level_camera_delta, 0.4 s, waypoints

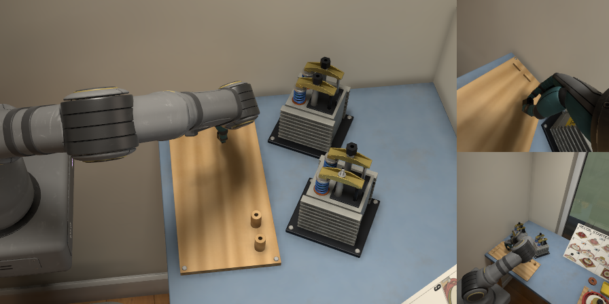R -11 1018 899, 0 100 0, -12 0 99, 4, tips 13 28 104, 14 52 105, 5 37 54. Base. Camera 1071, 0 77 64, 100 0 0

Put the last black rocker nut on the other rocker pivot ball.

R562456446500518500496t501510498i501490497m500501499 B500500500
